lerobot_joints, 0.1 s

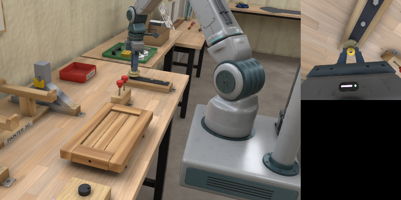R joints 38 37 -2 95 2 49 -73, 477 -352 82, 0 0 -100, -52 85 0, 25. Torso joints 527. Base. Camera 133 819 514, 19 -88 -44, -96 -25 8
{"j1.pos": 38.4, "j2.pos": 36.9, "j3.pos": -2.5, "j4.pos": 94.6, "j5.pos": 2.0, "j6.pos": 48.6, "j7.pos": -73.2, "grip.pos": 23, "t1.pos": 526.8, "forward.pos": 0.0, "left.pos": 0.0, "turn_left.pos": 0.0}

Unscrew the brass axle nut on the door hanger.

{"j1.pos": 43.8, "j2.pos": 36.9, "j3.pos": 5.0, "j4.pos": 94.6, "j5.pos": -4.1, "j6.pos": 48.6, "j7.pos": -98.1, "grip.pos": 0, "t1.pos": 526.9, "forward.pos": 0.0, "left.pos": 0.0, "turn_left.pos": 0.0}
